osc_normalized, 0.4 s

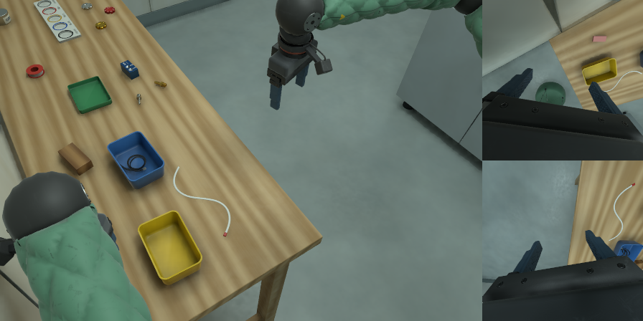R 652 -491 1071, -1 -5 -100, 57 82 -5, 85. L 923 -2 1092, 0 0 -100, 0 -100 0, 110. Camera 702 206 1681, 5 -62 -78, -99 -10 2

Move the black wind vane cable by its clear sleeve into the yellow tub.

[0.384, 0.071, -0.110, -0.050, -0.008, -0.450, -0.38, 0.000, 0.001, 0.000, 0.000, 0.000, 0.000, -1.00]
